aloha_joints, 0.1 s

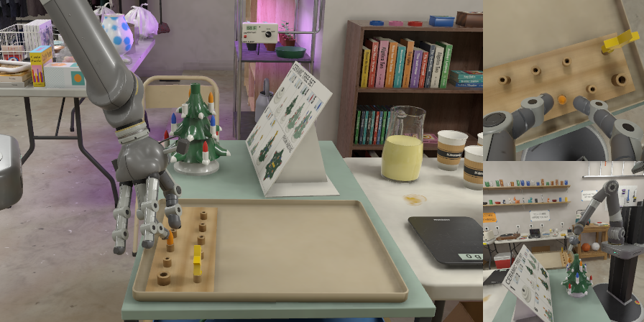R joints -9 11 -41 140 0 12 94, 421 -252 67, 26 -29 -92, -66 -75 5, 26, tips 0 -26 176, 30 124 157, 0 24 178, -30 125 157. Torso joints 673. Base. Camera 193 -1164 555, 36 86 -36, 93 -38 2
[-0.154, 0.197, -0.723, 2.438, 0.004, 0.203, 1.640, 0.17, 0.000, -0.026, 0.176, 0.030, 0.124, 0.157, 0.000, 0.024, 0.178, -0.030, 0.125, 0.157, 0.673, 0.000, 0.000, 0.000]

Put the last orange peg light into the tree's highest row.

[-0.058, 0.234, -0.625, 2.447, 0.083, 0.143, 1.598, 0.17, 0.000, -0.025, 0.175, 0.030, 0.124, 0.157, 0.000, 0.023, 0.178, -0.030, 0.125, 0.157, 0.674, 0.000, 0.000, 0.000]
